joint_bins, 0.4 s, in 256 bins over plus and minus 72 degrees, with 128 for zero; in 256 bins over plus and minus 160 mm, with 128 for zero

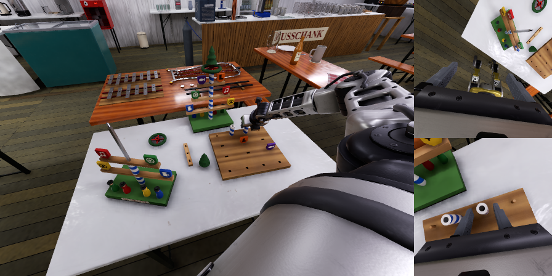R joints 64 74 -104 74 -128 26 65, 460 -592 73, 49 -30 -82, -53 -85 0, 45. L joints 135 32 -103 96 -51 98 -118, 386 120 502, 0 0 -100, 0 -100 0, 110. Torso joints 461. Base. Head -38 45. Camera 104 -50 596, 56 -43 -71, -61 -79 0

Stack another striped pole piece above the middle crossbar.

126 123 127 120 132 125 125 104 128 128 128 128 128 128 128 255 128 128 128 128 128 128
